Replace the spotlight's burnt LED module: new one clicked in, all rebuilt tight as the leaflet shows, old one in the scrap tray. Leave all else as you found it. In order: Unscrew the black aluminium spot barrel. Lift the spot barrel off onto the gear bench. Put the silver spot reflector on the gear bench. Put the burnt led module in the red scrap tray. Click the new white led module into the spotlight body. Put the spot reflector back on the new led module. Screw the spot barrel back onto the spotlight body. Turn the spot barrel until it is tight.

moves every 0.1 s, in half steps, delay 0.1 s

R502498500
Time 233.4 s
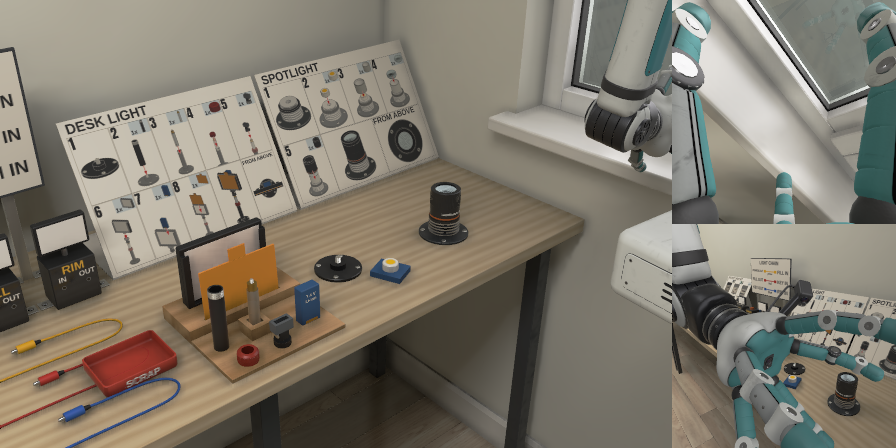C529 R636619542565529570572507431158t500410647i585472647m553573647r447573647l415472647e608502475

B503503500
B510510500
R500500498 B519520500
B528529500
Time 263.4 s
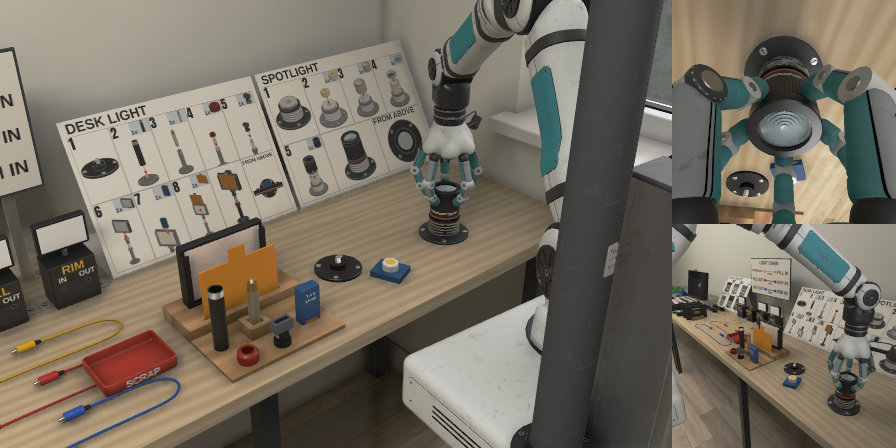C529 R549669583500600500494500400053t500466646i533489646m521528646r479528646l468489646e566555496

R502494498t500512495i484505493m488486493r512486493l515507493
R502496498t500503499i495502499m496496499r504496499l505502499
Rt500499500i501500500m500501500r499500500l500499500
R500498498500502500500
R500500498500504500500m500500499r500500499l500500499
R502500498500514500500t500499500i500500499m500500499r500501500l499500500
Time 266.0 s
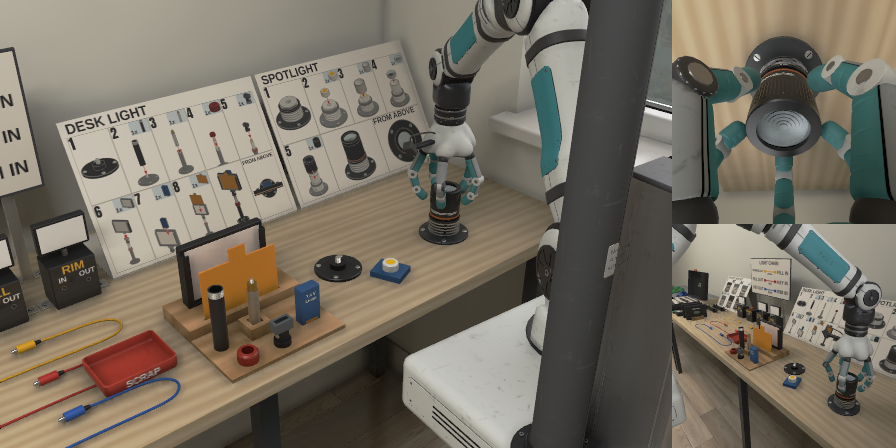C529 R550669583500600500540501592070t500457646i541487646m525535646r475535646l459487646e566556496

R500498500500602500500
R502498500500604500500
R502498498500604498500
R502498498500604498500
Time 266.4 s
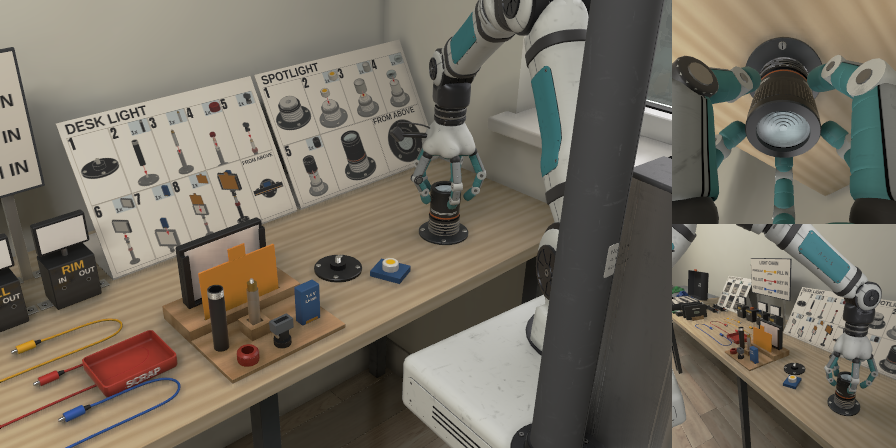C529 R549669583499600500593501537070t500457646i541487646m525535646r475535646l459487646e566556496

R500498498502604500500
R502498498502604500500
R502498498500604500500
R500498500500604500500
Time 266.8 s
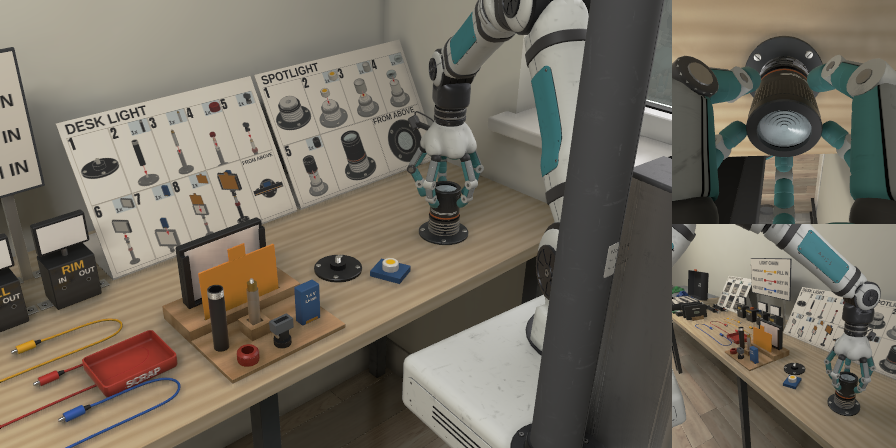C529 R550669583500600500592500460070t500457646i541487646m525535646r475535646l459487646e566555496

R500498500500602500500
R500498498500576500500
R502498498500534500500
hold
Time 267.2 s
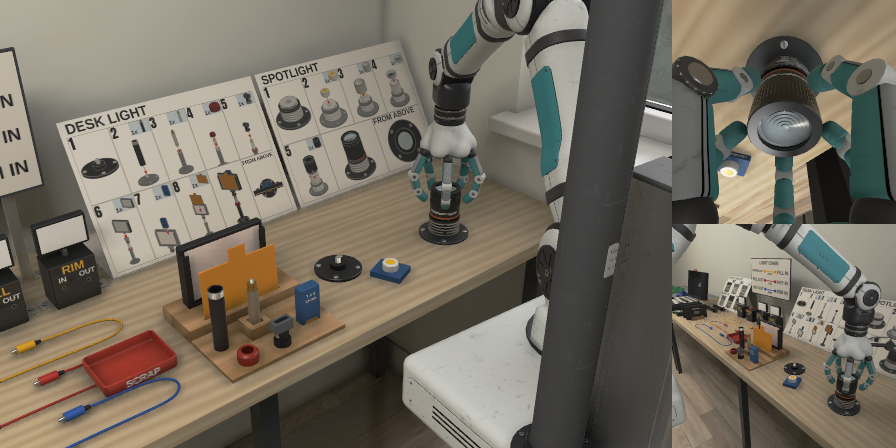C529 R549669583500600500544500410070t500457646i541487646m525535646r475535646l459487646e566555496

hold
Rt500502500i499501500m499499500r501499500l501500500
Rt500505500i495502500m497496500r503496500l505501500
Rt500508500i492503500m495493500r505493500l508502500
R500498500500496500500t500505500i494502500m498496500r503496500l509503500
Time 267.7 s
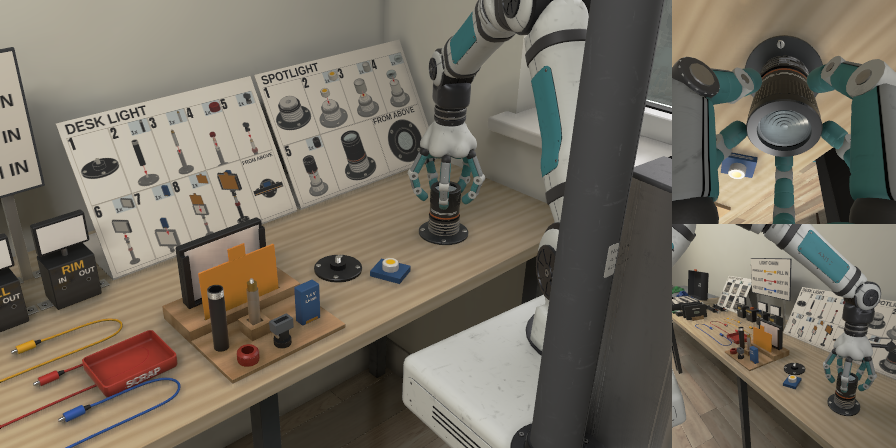C529 R549669583500600500542500409067t500459646i540487646m524534646r476534646l460487646e566555496

R500498500500480500500t500505500i496501500m497496500r503496500l504502500
R502498498500460500500t500502500m500499500r500499500l499500500
R502498498500430500500t500509497i487504495m492488495r509488495l513504495
R502498498500406500500t500518492i474508488m484478488r516478488l526509488
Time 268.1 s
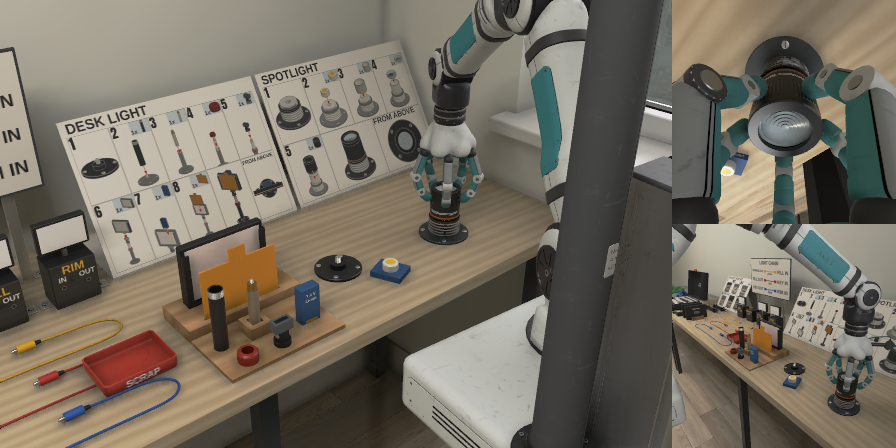C529 R549669583500600500555500417057t500465647i535489647m521530647r478530647l466488647e566555496

R502498498500396502500t500523489i470509484m482474484r519475484l530510484
R502498498500394502500t500521490i472508486m483476486r518477485l528510485
R502496500500394500500t500519491i474508487m484478487r517478487l527509487
R502496500500394500500m484478488l526509487
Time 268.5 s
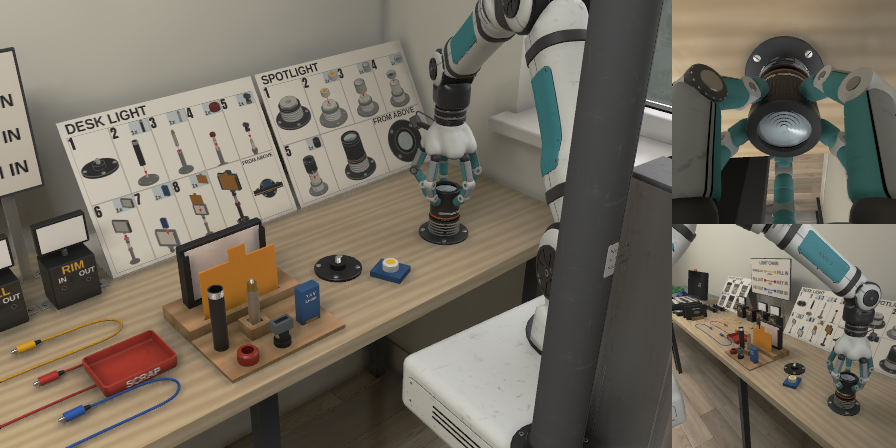C529 R549669583500600500597500476052t500466646i533490646m520528646r480528646l467489646e566555496

R502496500500392502500r516478488
R502496500500392502500l526508487
R500496500500394500500
R500496500500394500500
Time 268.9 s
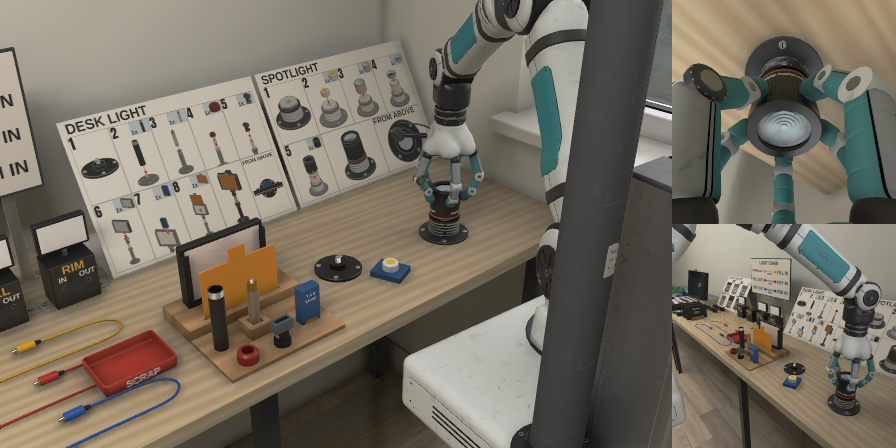C529 R550669583500600500584500554052t500466646i533490646m520528646r479528646l467489646e566555496

R500496500500394502500
R502496500500394502500
R500496500500394500500
R500496500500394500500
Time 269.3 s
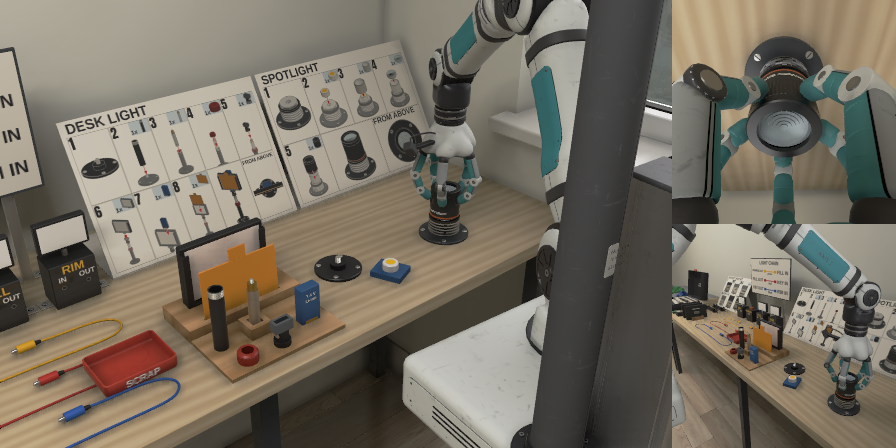C529 R550669583500600500520500598052t500466646i533490646m520528646r479527646l467489646e566555496

R500496500500394500500
R500496500500394500500
R500496500500394500500
R500496500500394502500
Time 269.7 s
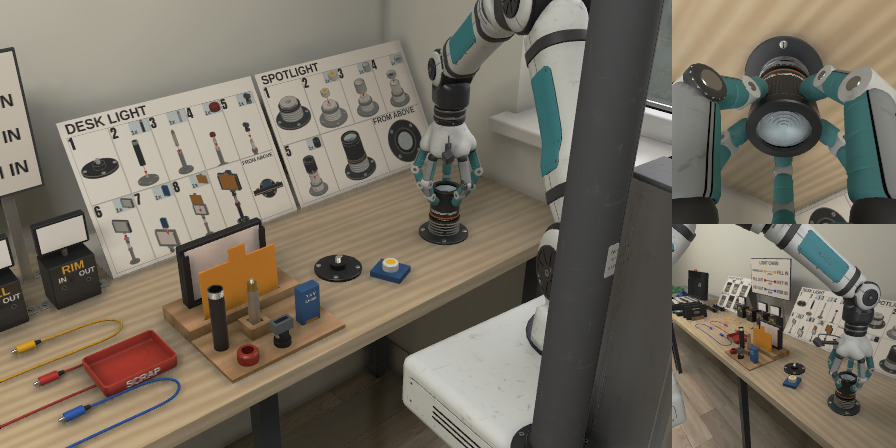C529 R550669583501600500444500583052t500466646i533490646m520528646r479527646l467489646e565555496

R500496500500394500500
R500496500500394500500
R500496498500394500500
R500496498500394500500
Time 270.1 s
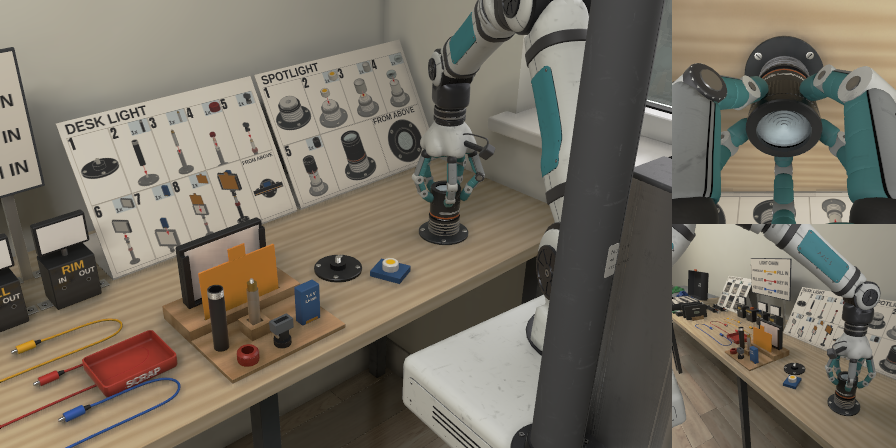C529 R550669583500600500402500518052t500466646i533490646m520528646r480527646l467489646e566555496

R500496500500392500500
R500496500500392500500
R500494498500394500500
R500494498500394500500
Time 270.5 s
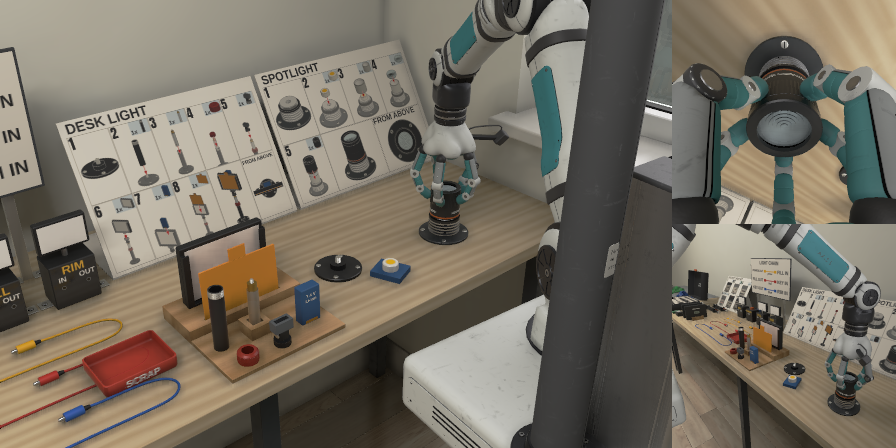C529 R550669583500600500419500441052t500466646i533490646m520528646r480528646l468489646e566555496

R500492498500394500500i474507487
R500492498500402500500
R500492498500438500500
hold
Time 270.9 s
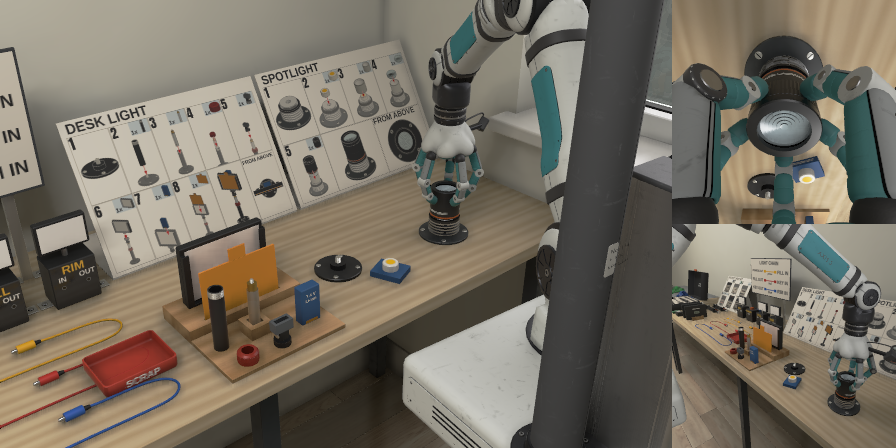C529 R550669583500600500484500401053t500466646i533489646m520528646r480528646l468489646e566555495

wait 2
R502494498t500510496i486504495m492489495r508489495l514504495
R502496498t500501500i499500500m499500500r500499500l501500500
Rt500499500i501500500m500501500r499500500l499500500
R500500498r500501500
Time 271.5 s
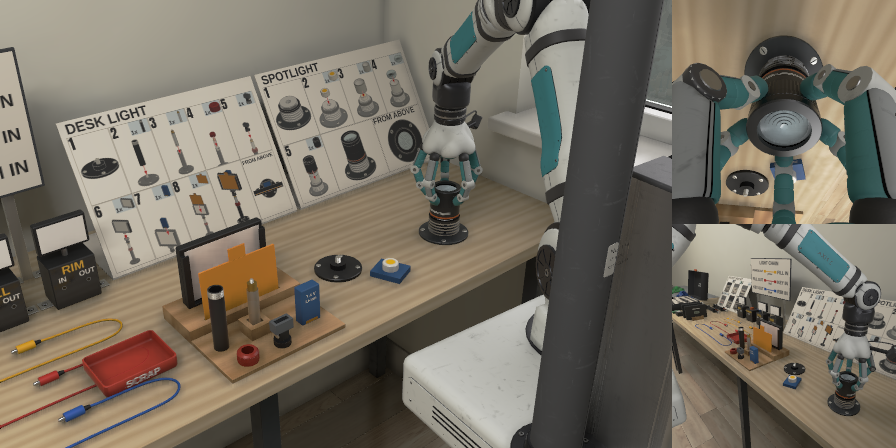C529 R550668583500600500493500400054t500465646i533489646m521528646r479528646l467489646e566555495

R500500498500504500500t500500499i500500499m500500499
R502500498500514500500t500499500i500500499r500500499l499500500
R502500498500548500500t500495500i504499500m503504500r497504500l496498500
R502500500500584500500t500493500i506498500m504506500r495505500l493498500
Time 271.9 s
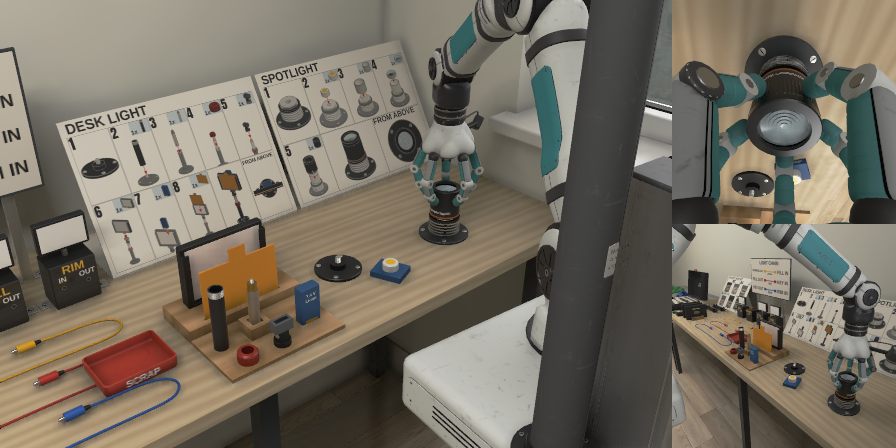C529 R549669583500600500484500401058t500463646i535488646m522530646r479530646l465489646e566555496

R500498500500600500500t500495500r496505500l495498500
R500498498500604500500m501502500r498502500
R502498498500604500500l499500500
R502498498500604500500
